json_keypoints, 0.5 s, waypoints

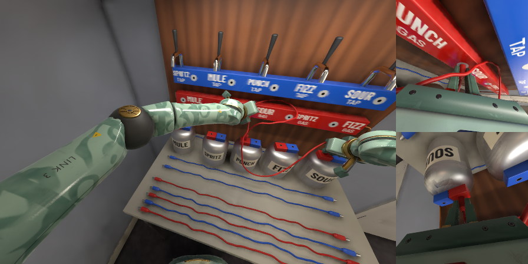R 451 -532 193, 55 -31 -78, 50 87 1, 14. L 615 -236 270, 64 -62 -46, -24 -72 65, 14. Base. Camera 130 3 615, 72 -1 -69, -2 -100 0
{"right": {"points": [384.5, -494.9, 286.4, 442.0, -546.6, 193.1, 459.1, -516.7, 193.4]}, "left": {"points": [538.7, -161.0, 324.6, 611.0, -248.0, 281.0, 619.2, -223.4, 258.7]}, "base": [0.0, 0.0, 0.000]}

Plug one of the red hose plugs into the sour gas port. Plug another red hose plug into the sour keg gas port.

{"right": {"points": [388.8, -498.7, 285.0, 447.0, -541.9, 188.9, 457.1, -524.2, 189.1]}, "left": {"points": [540.8, -162.0, 323.4, 615.8, -243.2, 275.8, 620.6, -228.7, 262.8]}, "base": [0.4, -0.2, -0.001]}
